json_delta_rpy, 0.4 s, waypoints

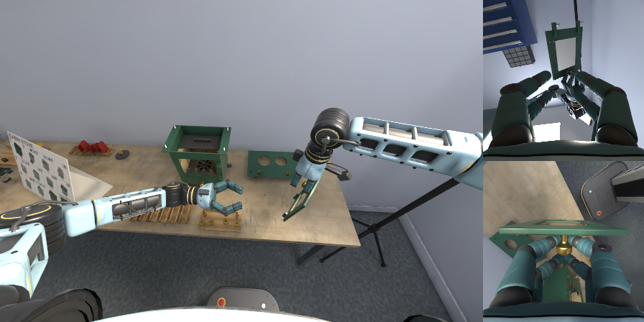R 431 -165 326, 0 0 -100, -85 53 0, 0, tips 19 -5 129, 19 7 130, -19 6 130, -19 -5 130. L 405 31 265, 0 -100 0, 98 0 19, 36, tips 18 26 131, 19 -26 131, -19 -26 131, -19 25 131. Base. Camera 132 4 784, 64 4 -77, 6 -100 0

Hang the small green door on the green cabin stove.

{"right": {"position": {"x": -3.4, "y": 26.5, "z": 8.1}, "rotation": {"roll": -0.3, "pitch": 0.1, "yaw": -20.3}, "thumb": {"thumb_x": -0.1, "thumb_y": 8.1, "thumb_z": -4.4}, "index": {"index_x": 1.0, "index_y": -10.1, "index_z": -4.6}, "middle": {"middle_x": 0.0, "middle_y": -16.0, "middle_z": -8.2}, "ring": {"ring_x": 0.0, "ring_y": 15.4, "ring_z": -8.2}}, "left": {"position": {"x": -0.5, "y": 0.2, "z": 0.1}, "thumb": {"thumb_x": 0.0, "thumb_y": -0.4, "thumb_z": 0.2}, "index": {"index_x": 0.0, "index_y": -0.3, "index_z": 0.1}, "middle": {"middle_x": 0.0, "middle_y": -0.7, "middle_z": 0.3}, "ring": {"ring_x": 0.0, "ring_y": 0.3, "ring_z": 0.1}}, "base": {"forward": 0.2, "left": 0.1, "turn_left": 0.0}}
